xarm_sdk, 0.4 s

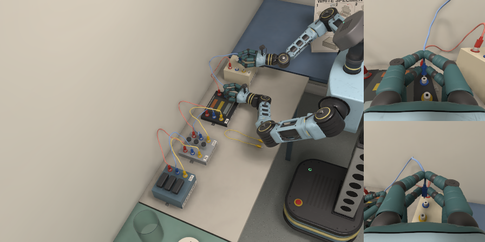R 606 -189 179, 98 20 -2, 20 -98 0, 0, tips 19 -5 132, 19 7 132, -19 11 131, -19 -10 130. L 627 -36 83, 99 -15 -1, -15 -99 0, 0, tips 19 4 131, 19 -6 131, -19 -11 130, -19 10 130. Base. Camera 1 1263 1615, 38 -51 -77, -88 -45 -13
right.set_servo_cartesian([605.9, -189.4, 179.4, 172.9, -88.9, 18.6])
right.set_gripper_position(0)
right.move_thumb(18.9, -5.1, 131.8)
right.move_index(18.6, 7.4, 132.0)
right.move_middle(-18.6, 10.8, 130.5)
right.move_ring(-18.6, -10.3, 130.4)
left.set_servo_cartesian([627.4, -35.6, 83.2, 168.7, -89.1, 2.8])
left.set_gripper_position(0)
left.move_thumb(19.0, 3.5, 130.7)
left.move_index(18.6, -5.5, 130.9)
left.move_middle(-18.6, -10.8, 130.0)
left.move_ring(-18.6, 10.3, 129.9)
base.move(0.0, 0.0, 0.0)

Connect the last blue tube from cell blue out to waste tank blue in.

right.set_servo_cartesian([605.8, -189.4, 179.5, 172.4, -88.9, 19.1])
right.move_thumb(18.6, 29.0, 105.3)
right.move_index(18.6, -37.4, 90.1)
right.move_middle(-18.6, -32.9, 93.8)
right.move_ring(-18.6, 32.2, 94.1)
left.set_servo_cartesian([626.7, -35.9, 72.6, 165.2, -89.0, 6.3])
left.move_thumb(18.9, -27.8, 106.5)
left.move_index(18.6, 37.3, 91.0)
left.move_middle(-18.6, 30.7, 95.7)
left.move_ring(-18.6, -31.3, 95.3)
base.move(0.0, 0.1, 0.0)
